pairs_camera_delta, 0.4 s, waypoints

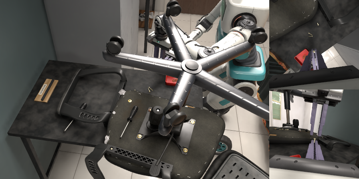R 131 -113 1537, -62 55 -56, -78 -45 43, 4. L 129 -145 1500, -1 70 71, -79 -45 42, 21. Base. Camera 1845, 2 -70 -72

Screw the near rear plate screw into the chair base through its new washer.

R: position x=+0 y=+0 z=+0 rotation rx=+0.0 ry=+0.1 rz=+0.1 grip=-4 | L: position x=-2 y=+15 z=+14 rotation rx=+0.1 ry=+0.0 rz=+0.8 | base forward=+0 left=+0 turn_left=+0.0
